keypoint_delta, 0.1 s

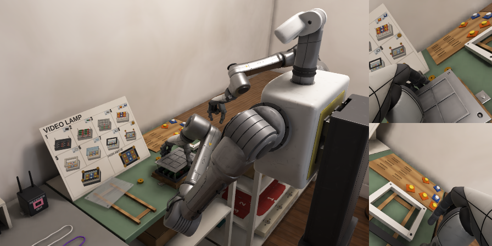R 161 707 1448, 0 100 0, -78 0 63, 22, tips 14 24 134, 17 77 136, 7 47 80, -11 43 72. L -19 760 1176, 2 100 5, 78 1 -63, 104, tips 9 12 132, 25 -117 133, 7 -115 134, -11 -116 130. Base. Camera 830, 0 45 89, 100 -1 0

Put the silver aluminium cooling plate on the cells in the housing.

R500500500503500497497500503t500500500i500500500m500500500r501500500 L500502500494500504505500496t497483503i499514504m500506501r500506502 B500500500
